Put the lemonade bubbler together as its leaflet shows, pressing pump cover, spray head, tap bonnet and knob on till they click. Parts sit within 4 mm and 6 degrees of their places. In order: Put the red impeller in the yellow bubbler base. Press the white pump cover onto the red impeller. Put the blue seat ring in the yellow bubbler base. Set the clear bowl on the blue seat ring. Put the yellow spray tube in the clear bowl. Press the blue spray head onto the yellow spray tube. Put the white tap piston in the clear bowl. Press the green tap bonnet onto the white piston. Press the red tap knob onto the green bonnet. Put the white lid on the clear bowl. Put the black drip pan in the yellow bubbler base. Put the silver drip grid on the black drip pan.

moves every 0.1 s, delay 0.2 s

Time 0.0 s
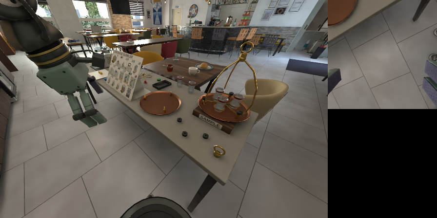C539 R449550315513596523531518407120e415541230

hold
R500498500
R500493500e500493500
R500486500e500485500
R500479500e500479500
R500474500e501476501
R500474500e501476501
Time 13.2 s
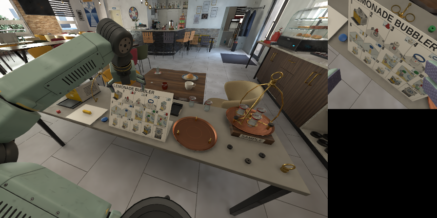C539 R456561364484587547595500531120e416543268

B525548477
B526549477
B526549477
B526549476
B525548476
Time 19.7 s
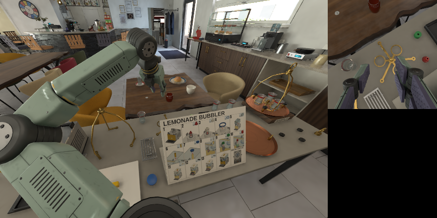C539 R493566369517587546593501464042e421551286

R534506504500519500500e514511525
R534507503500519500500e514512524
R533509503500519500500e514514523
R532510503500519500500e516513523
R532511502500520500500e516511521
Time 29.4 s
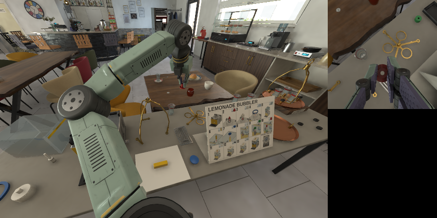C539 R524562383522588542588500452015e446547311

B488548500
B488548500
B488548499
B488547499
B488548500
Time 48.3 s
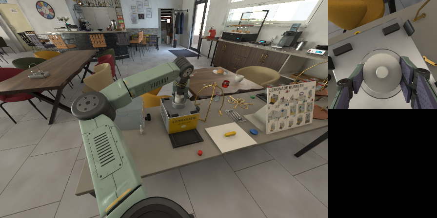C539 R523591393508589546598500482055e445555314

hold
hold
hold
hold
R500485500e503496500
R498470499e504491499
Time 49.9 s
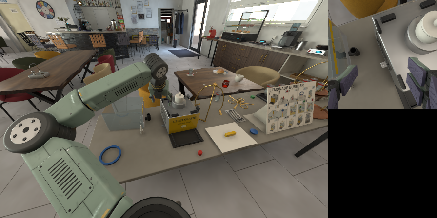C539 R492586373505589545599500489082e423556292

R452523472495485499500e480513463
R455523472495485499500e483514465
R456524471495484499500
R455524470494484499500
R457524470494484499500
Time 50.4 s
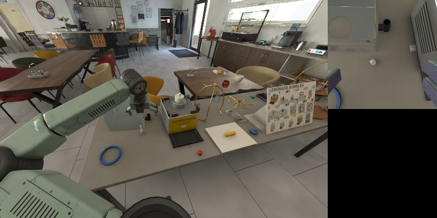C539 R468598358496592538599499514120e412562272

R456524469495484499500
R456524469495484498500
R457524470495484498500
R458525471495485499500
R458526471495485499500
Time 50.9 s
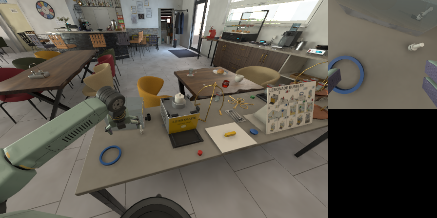C539 R445611342489596527591498542120e406569251

R459526471496485498500
R461528472496485499500e502515470
R473527481497490499500e502515481
R485525490498495500500e501513490
R495515497
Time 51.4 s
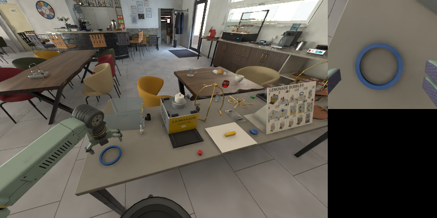C539 R424624327486598517576500564120e406576233

hold
hold
R500500500
R501501500
R505508501
R508515502
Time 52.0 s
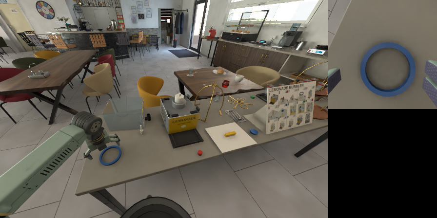C539 R422630326486598516575500566120e406580230

R508521502
R505522501
R502521500
R501518500
R500511500
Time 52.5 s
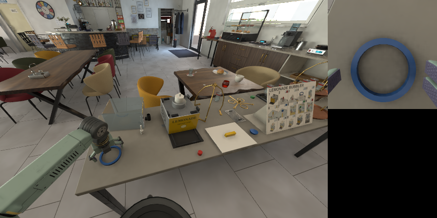C539 R425638326486598515575501566120e406583231

hold
R500500500
hold
R500500500500499499460
R500500500500499499460
R500500500500500500460
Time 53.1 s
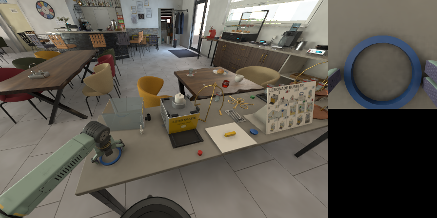C539 R425643327486598516575500566120e406586231

R500500500500501500460
R500500500500500500460
R500500500500500500490
R500500500500500501490
R500501500500500501490
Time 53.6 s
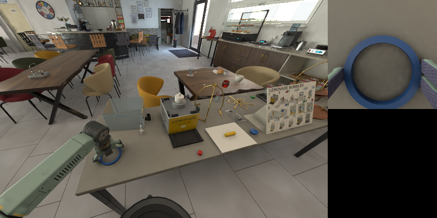C539 R425643327487598516575500567110e406586231

R500498500
R501487500
R504474502500502500500
R515464508500506500500
R527464515500510500500
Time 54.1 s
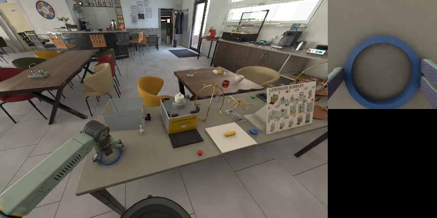C539 R425641326486598516575500567110e406585231

R535465519499513500500
R537468520499515499500
R539469523500515499500
R540470524500514500500
R539471525500514500500e505486541
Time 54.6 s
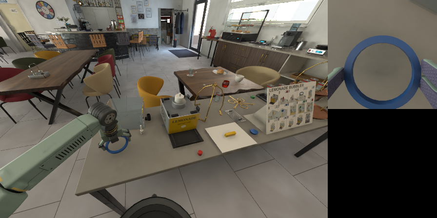C539 R439623334489598518586500552110e405575243

R538470526500513500500
R537470527500512499500
R537470528501512499500
R537471529501511500500
R536471529501510500500
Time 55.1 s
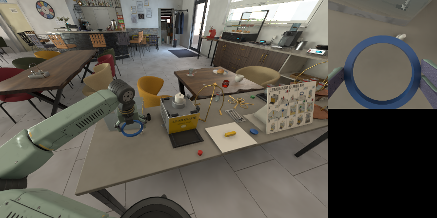C539 R459606347494598519595500530110e409565265

R536471529500510500500
R535471529500510500500
R535471530501510500500
R535472530501510500500
R536473530501510500500
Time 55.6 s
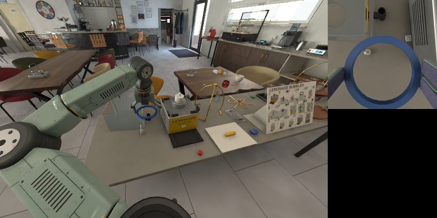C539 R478591362498598520599500511110e420555286

R536474530501509500500
R537475530501509500500
R538477530501509500500
R540481530501508500500e540493530
R541486529501507500500
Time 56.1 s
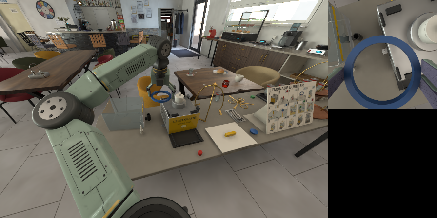C539 R496577378501598520600500493110e437547304

R543498527
R541510523501502500500
R530519515
R516521508501501499500
R505515503
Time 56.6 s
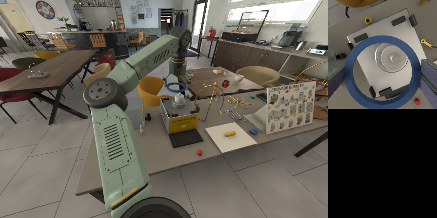C539 R518573392503598520599500483110e458545318

R500506501
hold
hold
R500512500
R500524499500500501500
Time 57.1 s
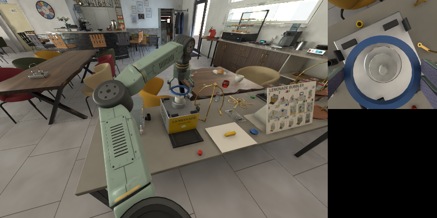C539 R522579394504598521598499482110e460548320

R500532499
R501532499
R501528499
R500520500
R500513500
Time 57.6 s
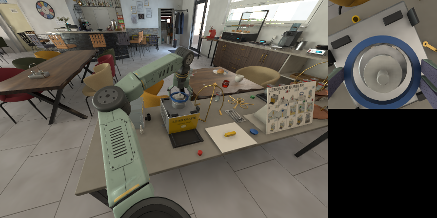C539 R523592394503598521598500482110e457553321

R500508500
R500506500
R500505500
hold
hold
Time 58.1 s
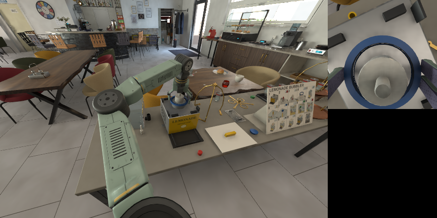C539 R523598394503598521598500482110e455556321

hold
R500508500
R500515500
R500517500
R500514500
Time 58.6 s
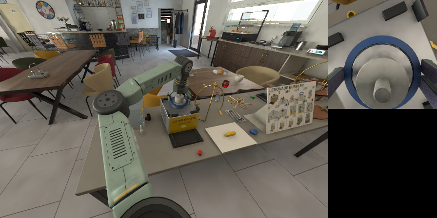C539 R523600394503598521598500482110e455557321

R500508499
hold
R500500500
hold
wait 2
R500500500500500500510
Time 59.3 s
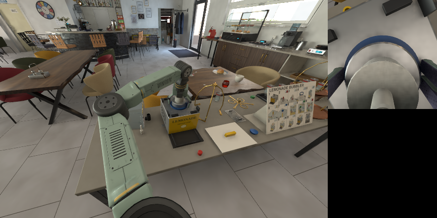C539 R523605394504598521598500482110e454560321

hold
hold
hold
hold
hold
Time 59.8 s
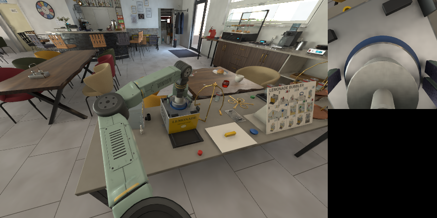C539 R523605394504598521598500482120e454560321

R500486500
R500471500
R500457500
R499452500
R491451500501499500500e504480494
R480454500503498500500e496482491
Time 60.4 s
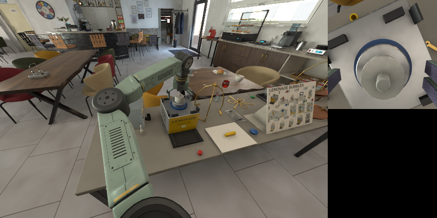C539 R523592394504598521598500482120e456555321

R464470500504496500500
R453485501505495500500
R447500501506495499500
R447508501506495499460
R447512502506494500460
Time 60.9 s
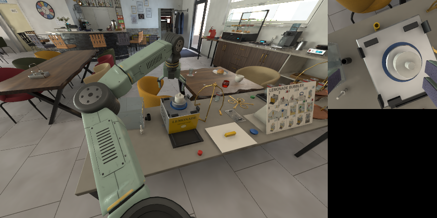C539 R507576394503596527599501488120e450547315

R448513504507493500460
R448515507509492500460
R450517510511491500460
R452518510511491500460
R457519508510492500460e477521479
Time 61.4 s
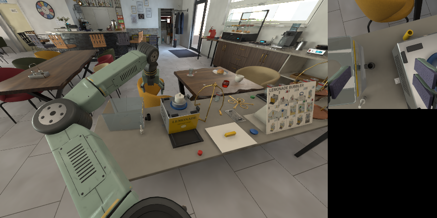C539 R479582396499591541600501500092e432553302

R471521504506494500466
R486523502503497501500
R497515501
R500506500
hold
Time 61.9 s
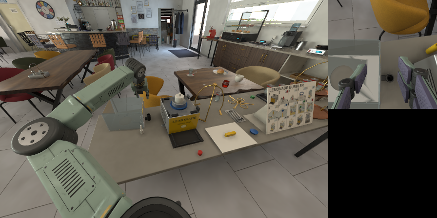C539 R464593399494586551599501511046e422561293

hold
R497511498500500499500
R494521497
R494527498
R498526499
R500528499
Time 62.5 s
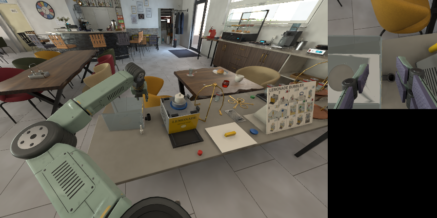C539 R462598398495586551599500511044e420565291

R500527499
R500526500
R500521500
R500513500
hold
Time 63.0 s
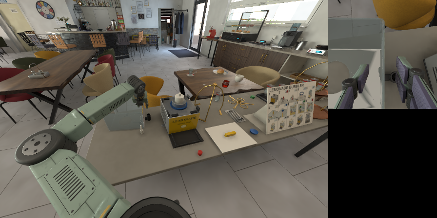C539 R462612398495586551599500511044e418571290

hold
hold
R500500500500501500460
R500500500500501500460
R500500500500500500460
R500499500500499500460
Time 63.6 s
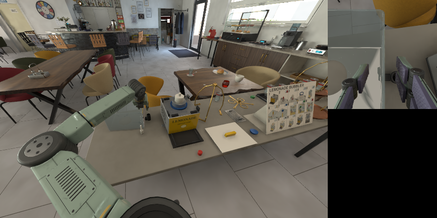C539 R462615398495586551599500510044e418573290

hold
hold
hold
hold
hold
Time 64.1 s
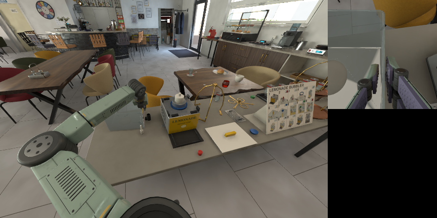C539 R462615398495586551599500511007e418573290

hold
hold
hold
R500493500
R500479500
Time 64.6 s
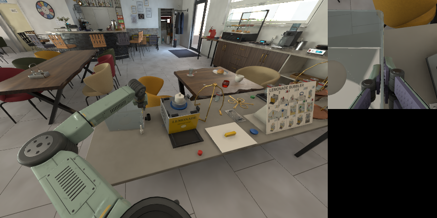C539 R462615398495586551599500510002e418573290

R502463502500503500500
R504450505500506501500
R508443509500510502500
R512443513501513502500
R514447515501515503500
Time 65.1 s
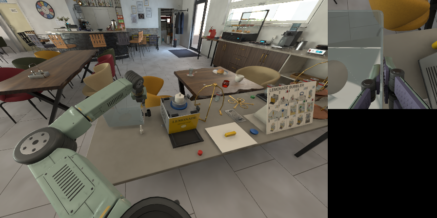C539 R463602399499586551600498507002e419568291

R515448515501516502500
R518450512501517502500
R522451507502518502500
R528456500502518502500
R532459493501518502500
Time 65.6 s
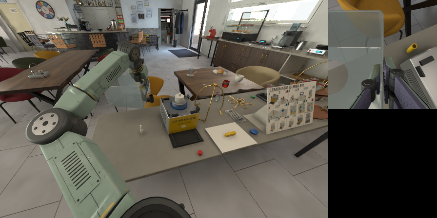C539 R470575406513586549598497478002e428557299

R535463486501518502500
R537467480501518502500
R540471476502518502500
R541474473502517502500
R541477470501517501500
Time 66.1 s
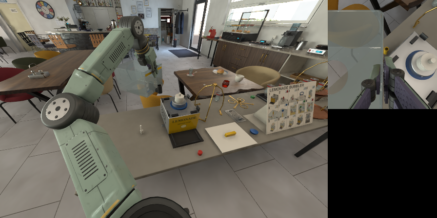C539 R487555401529586543585498447002e437549305

R541479468501518501500
R541483467501518501500e508498505
R541486465502519502500
R539491463502519502500
R537497460503519501500
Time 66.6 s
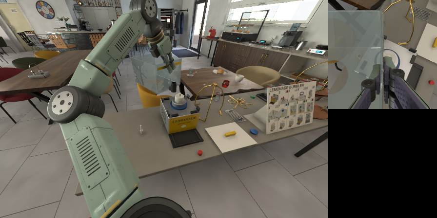C539 R509544386541585532563498423002e441545307

R535503459503518501500
R532509459502518501500
R525514466502515501500
R516518478502509501500
R507515490502504501500
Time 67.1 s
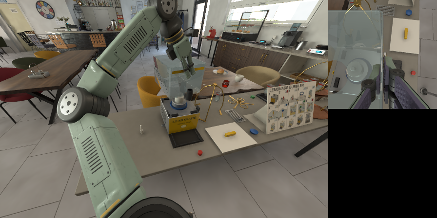C539 R528544365549585518534501406002e443548310

R502508497
hold
R499498500502500500500
R499498500503500500500
hold
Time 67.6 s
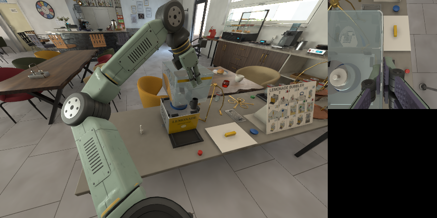C539 R533550359550586514525501403002e442552311

R500498500503500501500
hold
R500504500
R499516499
R499527499503499501500
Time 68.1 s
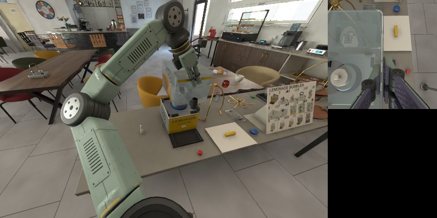C539 R533550359550586515525502403002e442552310

R499531500
R499528500
R499523499
R499517499502500501500
R500509500
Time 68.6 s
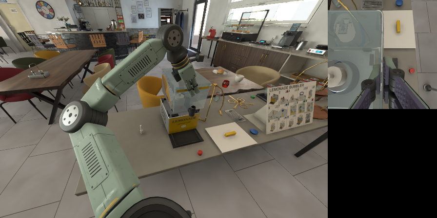C539 R532563359549585516526504403002e437559310

R500505500
R499504500
R499503500
hold
hold
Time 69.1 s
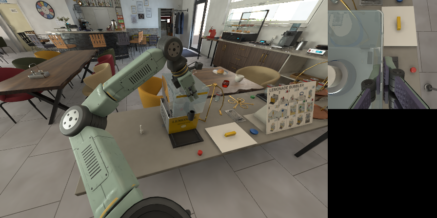C539 R533569359549586517526504403002e436563309

hold
R499497502
R499494503
R499496502
R499500500
R499503499
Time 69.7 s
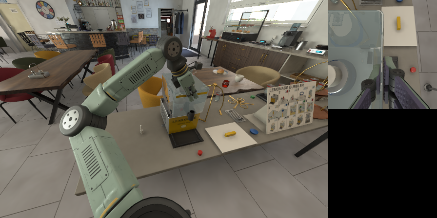C539 R532569359549586516526503403002e436562309

R499504500
hold
hold
hold
R500491501
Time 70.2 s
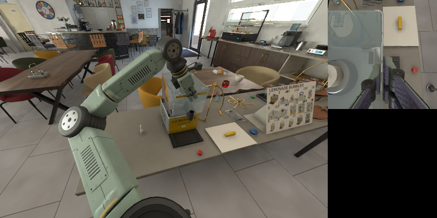C539 R532569359549585518526506404002e435563309

R500481500e507492504
R501472500e509487504
R500472499e507484501
R500472499e507482500
R500473500e506484499
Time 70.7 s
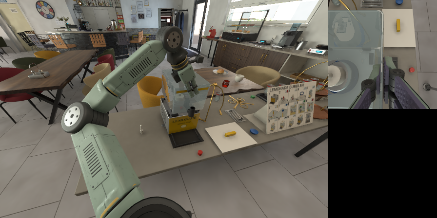C539 R532562359549586516526503403002e438560310

R500477500503500500500e505487499
R500483499e503490499
R500489499e502493499
R500492500e501495499
R500496500e500498499
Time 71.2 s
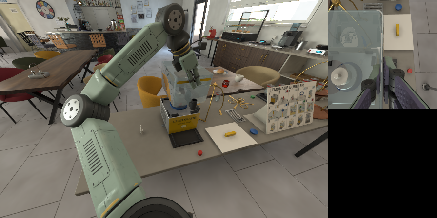C539 R532551359549586517526504403002e441553310

R500497499e500498499
Re499499499
hold
hold
hold
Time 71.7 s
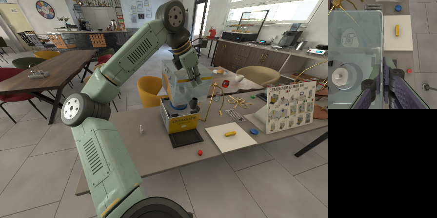C539 R532550359549586517526504403002e441553310

R500510500
R500522500
R499530500501500500500
R499531499
R499527499501499500500
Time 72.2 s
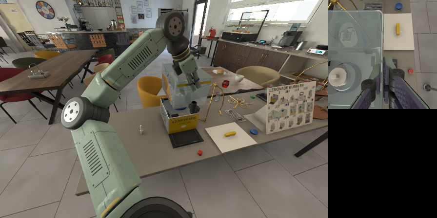C539 R532557359549586517526504404002e440555310

R499519500
R500512499
R500507500
R499504500
R499503500
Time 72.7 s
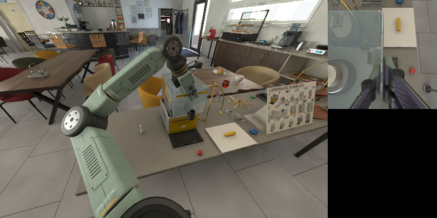C539 R533569359550585516527503404002e436564310

hold
hold
hold
R499504500
R500509500
R499510500
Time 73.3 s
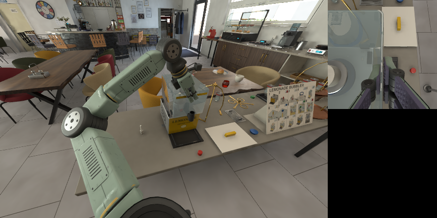C539 R532570359550585516527503404002e435565310

R499507500
R499503500
R500501500
hold
hold
